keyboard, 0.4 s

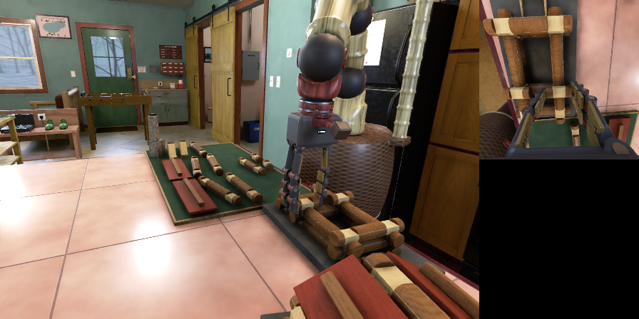R 141 254 541, -1 100 3, -94 0 -35, 54. Camera 331, 0 30 95, 100 -1 0

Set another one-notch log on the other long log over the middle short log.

> w1 z12
